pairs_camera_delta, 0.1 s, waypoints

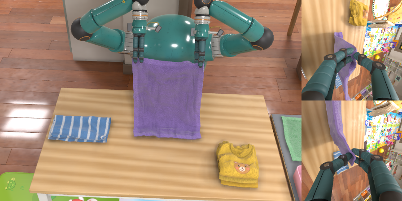R -47 -159 1462, -4 98 18, -2 18 -98, 0, tips 0 -8 145, 12 7 146, -12 6 147. L 190 -145 1470, -3 98 17, -2 17 -98, 0, tips 0 12 146, 12 -2 147, -12 -4 146. Base. Camera 1993, 2 -73 -68

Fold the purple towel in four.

R: position x=+0 y=+0 z=+0 thumb thumb_x=+0 thumb_y=+9 thumb_z=-4 index index_x=+0 index_y=-5 index_z=-2 middle middle_x=+0 middle_y=-10 middle_z=-4 | L: position x=+0 y=+0 z=+0 thumb thumb_x=+0 thumb_y=-11 thumb_z=-5 index index_x=+0 index_y=+10 index_z=-5 middle middle_x=+0 middle_y=+7 middle_z=-3 | base forward=+0 left=+0 turn_left=+0.0
